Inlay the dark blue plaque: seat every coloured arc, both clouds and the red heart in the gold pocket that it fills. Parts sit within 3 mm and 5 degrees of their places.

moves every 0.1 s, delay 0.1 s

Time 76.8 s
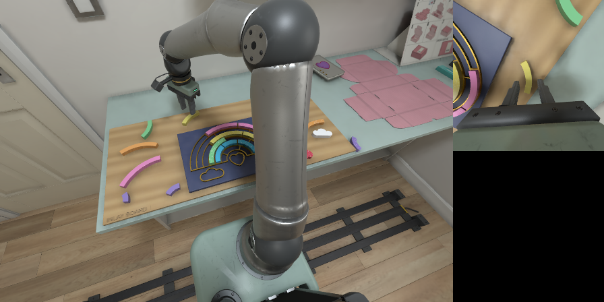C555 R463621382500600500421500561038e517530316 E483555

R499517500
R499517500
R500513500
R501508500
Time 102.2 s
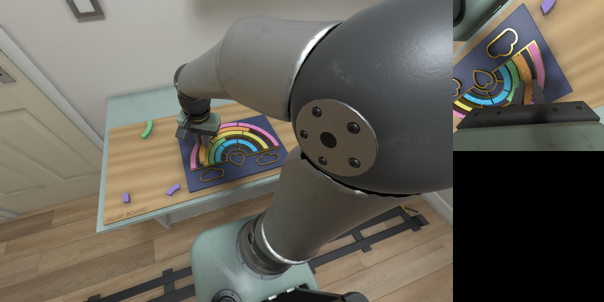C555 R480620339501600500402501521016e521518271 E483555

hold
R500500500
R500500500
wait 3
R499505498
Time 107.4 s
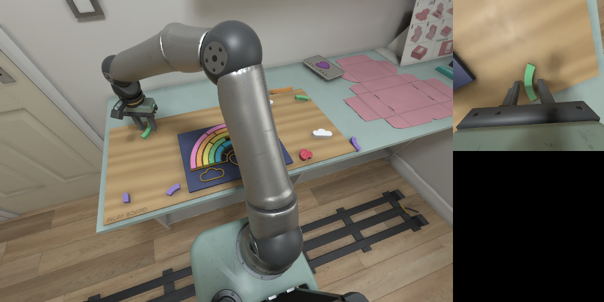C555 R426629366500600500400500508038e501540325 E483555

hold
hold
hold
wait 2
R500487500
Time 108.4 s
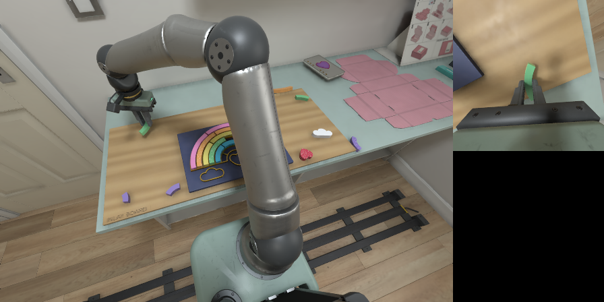C555 R428621365500600500400500508016e504537322 E483555

R546493480500484499500
R554496480499476499500
R556499481499468500500
R558500484500463500500
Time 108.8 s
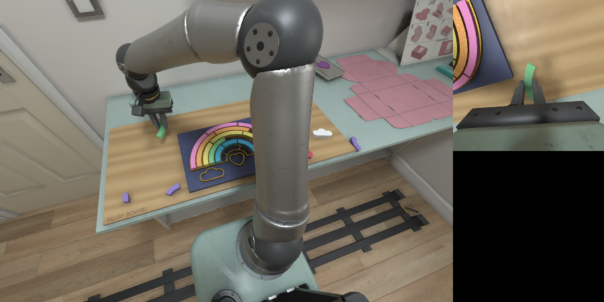C555 R447618357500600501401500485016e517526309 E483555

R558500488500462499500
R558500492499463499500
R556500495499464499500
R555500498500464499500
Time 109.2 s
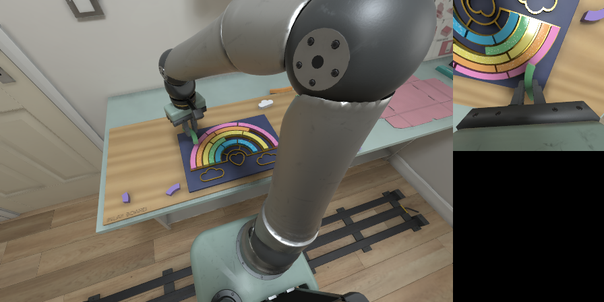C555 R473618351499600500425500434016e525519288 E483555

R555501500500464499500
R551502502500466500500
R546503505500469500500
R535503505500477499500
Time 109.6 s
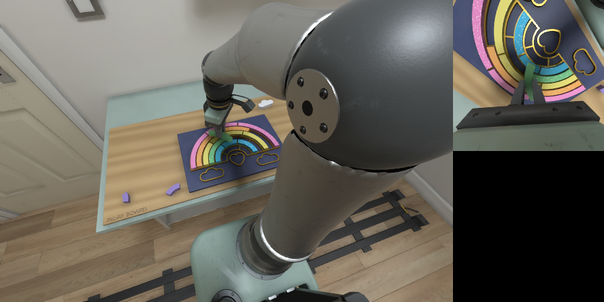C555 R497618351499600500469500405016e521518274 E483555

R523503503500485499500
R512502502500491499500
hold
hold
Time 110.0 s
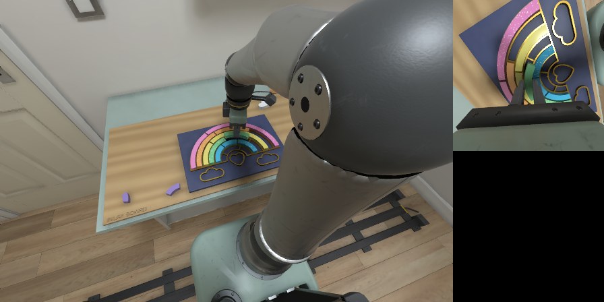C555 R508620352500600500495500400016e522518274 E483555

R500500500
hold
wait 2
R501505500
R503510500
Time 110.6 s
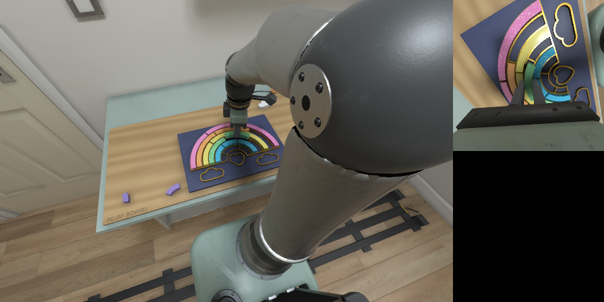C555 R508620352500600500495500400016e522518274 E483555

R502510500
R500508500
R500504500
hold
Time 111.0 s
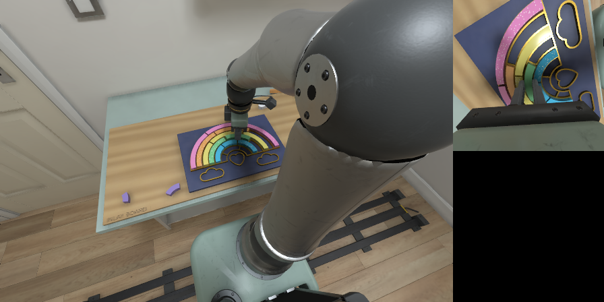C555 R509624352500600500495500400016e523518277 E483555

hold
R500500500500500500510
R500500500500500500507
hold
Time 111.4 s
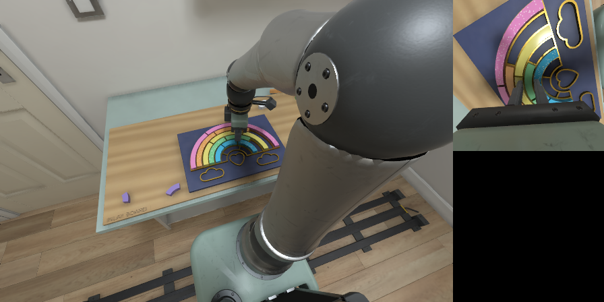C555 R509624352500600500495500400026e523518277 E483555

hold
hold
hold
R500490500
R501480501500500500515
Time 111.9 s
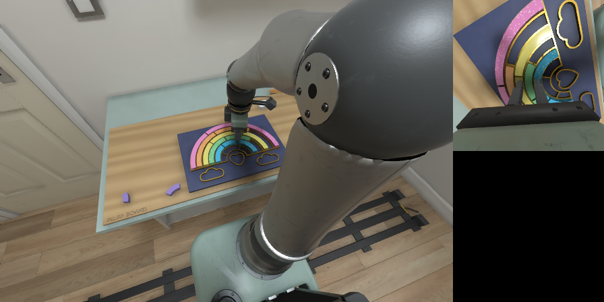C555 R509623352500600499495500400023e523518277 E483555

R509485507500501500500
R519494515500502500500
R529498524500502500500
R536499530500502500500
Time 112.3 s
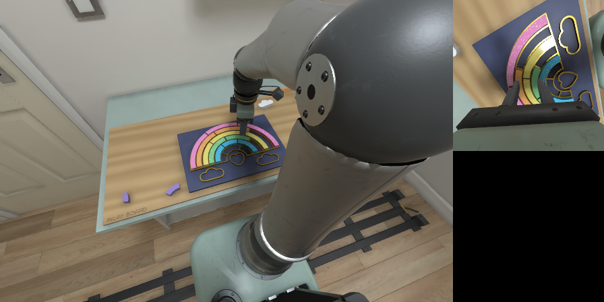C555 R515618357500600500493500400038e523518276 E483555

R542500534500503500500
R544500536501503500500e531506531
R545500537501503500500
R545500536500503500500
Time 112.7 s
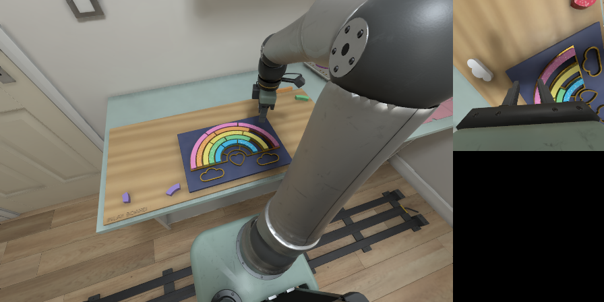C555 R534618372500600500489500401038e535520289 E483555

R543500536500503500500
R544500537501503500500
R544500536501503499500
R545501536500503499500
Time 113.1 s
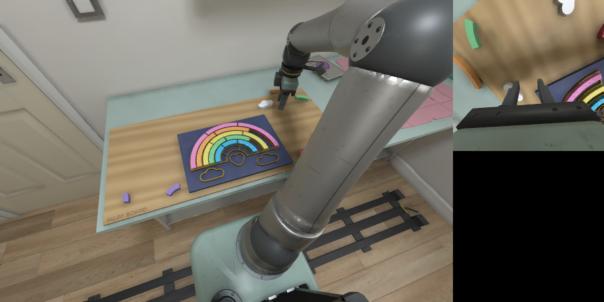C555 R554618388500600500485500401038e548526302 E483555

R545502536500503500500
R543503536501503500500
R538504532501503499500
R532506526500503499500
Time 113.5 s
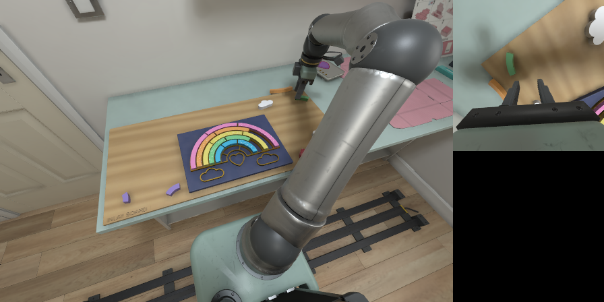C555 R573619404500600500480500402038e559536316 E483555

R522506518
R513505511
R506502505501500500500
R502500502
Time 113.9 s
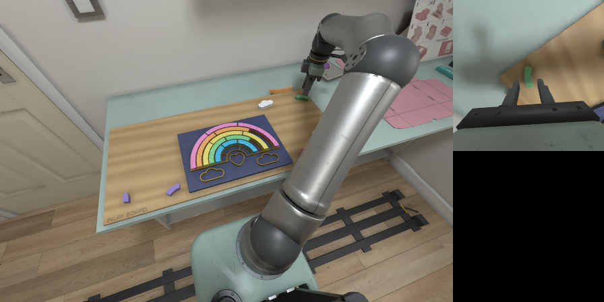C555 R582621411500600500478500402038e564544324 E483555

hold
R499500500
hold
hold
R500509500
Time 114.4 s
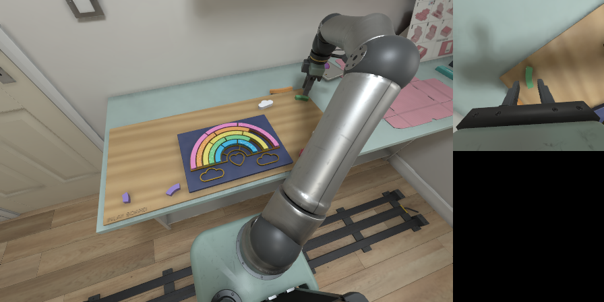C555 R582621411500600500478500402038e565544324 E483555

R499517499500501500500
R499517499
R500512500e505504501
R500508500
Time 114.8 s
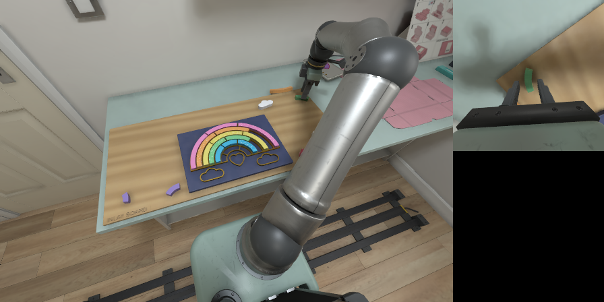C555 R582626411500600500477500403038e565545325 E483555

R500504500
hold
R500501500500500500462
hold
